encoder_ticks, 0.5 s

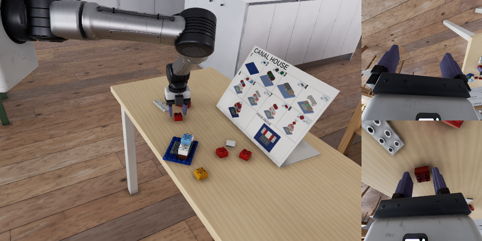R joints 72 93 -114 108 72 -49 8, 286 -560 35, 3 -3 -100, 24 -97 4, 46. L joints 82 41 -74 106 85 -97 -113, 521 177 300, 7 -6 -100, 7 -100 7, 94. Torso joints 381. Base. Camera -675 -606 640, 83 3 -56, 6 -100 5
2863,3109,749,3279,2870,1492,2142,46,2983,2520,1205,3257,3016,946,766,94,381,0,0,2048

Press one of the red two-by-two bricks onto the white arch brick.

2849,3082,741,3238,2920,1512,2104,46,2983,2520,1205,3257,3016,946,766,94,381,0,0,2048
